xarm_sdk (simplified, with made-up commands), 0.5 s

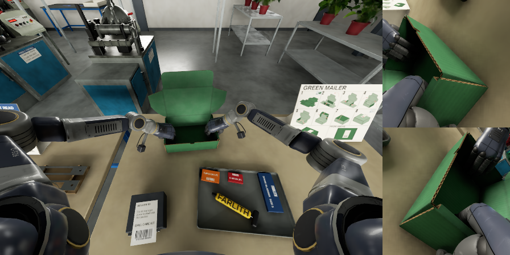R 537 -125 798, 18 -3 -98, -3 100 -4, 10, tips 15 36 122, 20 60 124, 5 62 124, -12 62 121, -27 63 109. L 515 128 799, 36 9 -93, -2 100 9, 3, tips 14 -33 124, 20 -52 124, 4 -51 123, -12 -52 120, -28 -51 109. Base. Head 0 50. Camera 109 -1 1377, 64 0 -77, 0 -100 0
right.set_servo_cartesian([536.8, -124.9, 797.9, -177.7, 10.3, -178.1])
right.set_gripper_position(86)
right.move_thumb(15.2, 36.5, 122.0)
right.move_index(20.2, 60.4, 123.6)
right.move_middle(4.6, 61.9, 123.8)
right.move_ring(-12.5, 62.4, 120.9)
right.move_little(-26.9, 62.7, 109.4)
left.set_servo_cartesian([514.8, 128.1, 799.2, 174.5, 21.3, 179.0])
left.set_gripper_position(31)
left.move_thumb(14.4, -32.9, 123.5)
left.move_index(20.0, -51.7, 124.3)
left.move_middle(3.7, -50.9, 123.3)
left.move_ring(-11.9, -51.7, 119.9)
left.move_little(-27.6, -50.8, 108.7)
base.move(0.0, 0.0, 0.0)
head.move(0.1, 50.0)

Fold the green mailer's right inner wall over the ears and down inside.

right.set_servo_cartesian([542.4, -124.7, 800.1, -182.4, 10.1, -176.8])
right.set_gripper_position(1)
right.move_thumb(17.7, 63.2, 110.2)
right.move_index(20.4, 46.9, 119.7)
right.move_middle(4.6, 53.7, 121.8)
right.move_ring(-12.5, 59.6, 120.7)
right.move_little(-27.2, 58.7, 109.4)
left.set_servo_cartesian([514.9, 128.6, 795.9, 174.3, 21.1, 178.8])
left.set_gripper_position(0)
left.move_thumb(13.9, -59.8, 112.8)
left.move_index(19.5, -35.0, 116.1)
left.move_middle(4.3, -45.2, 120.6)
left.move_ring(-11.6, -51.9, 119.7)
left.move_little(-27.7, -50.9, 108.7)
base.move(0.0, 0.2, 0.0)
